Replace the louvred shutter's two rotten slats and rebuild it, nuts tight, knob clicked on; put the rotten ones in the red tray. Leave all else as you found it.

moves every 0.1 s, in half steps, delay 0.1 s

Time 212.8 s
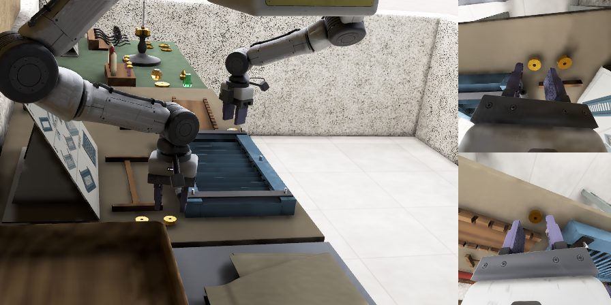C521 R515643691500600500569500428040e582558665 L481643536500600500400500502040e419564494

R500516500 L500516502
R500534498 L499532504
R501542496 L500540502
R500534498 L502534500
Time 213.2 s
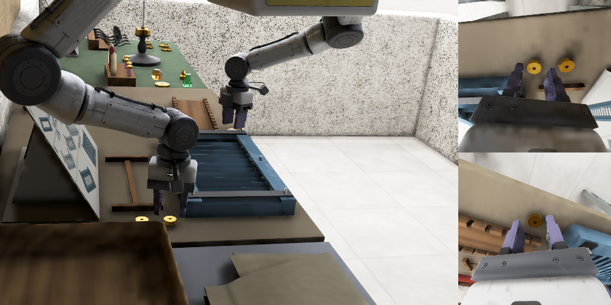C521 R515649691500600500569500428040e579561663 L480648536500600500400500503040e420565495

R500520500 L500520500
hold
hold
R500500500500500500460 L500500500500500500460
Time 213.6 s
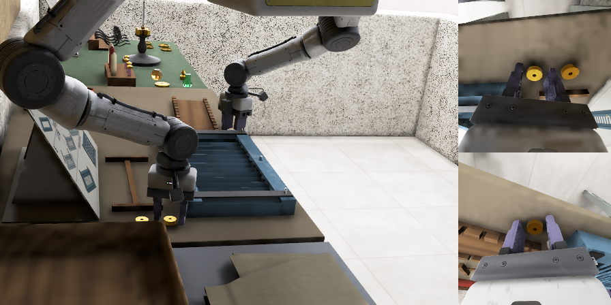C521 R515651691500600500569500428040e578562662 L480650536500600500400500503040e421566495

hold
hold
hold
hold
hold
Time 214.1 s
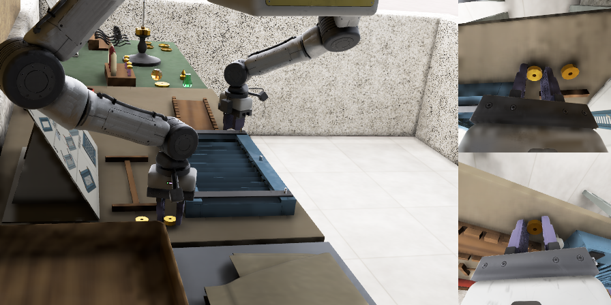C521 R515651691500600500569500427025e578562662 L481650536500600500400500503025e421566495

hold
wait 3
R500476500 L500476500
R500446500 L500446502e482484497
R502410498 L500412508e474474495
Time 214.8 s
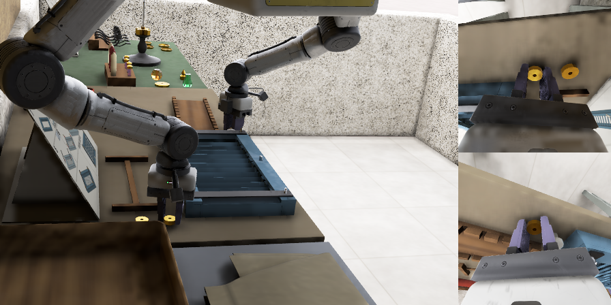C521 R515648691500600500569500428024e581560664 L481647536500600500400500503024e419565495

R503396486500496500500 L498398522500494500500e476478499
R512416447500472500500e553460522 L493422556500466500500e494500511
R522456404498446500500 L489462591500434500500e515528529
R530484375498432498500 L489488620500414500500e532550545
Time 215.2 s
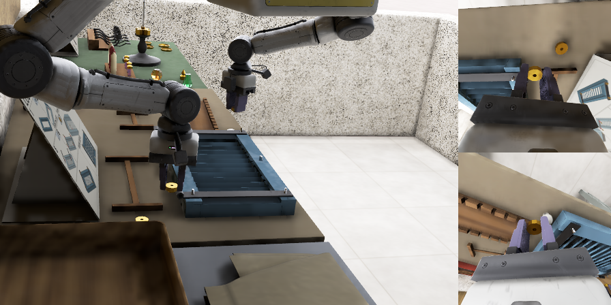C521 R516631684500600501577501437024e592552668 L479631544500600500401500487024e418564497

R531498368498428498500 L487496632500410500500e542558557
R530502363498428500500 L484498637500408500500e551560565
R530502365498428500500 L484500637500408500500e558558568
R532500364498428500500 L486500638502408502500e565558576
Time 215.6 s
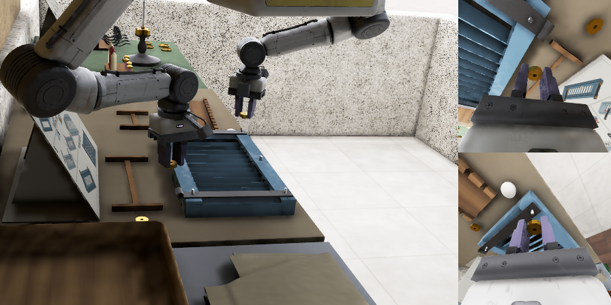C521 R521630661500600500597500476024e597552667 L477630567500600500423500436024e424573506

R530500363500428500500 L486500638502408502500e568554580
R530500365500428500500 L484498637502408500500e573548587
R530500365498428500500 L484498637502410500500e576538594
R529500367498428500500 L484500637502410500500e577530600
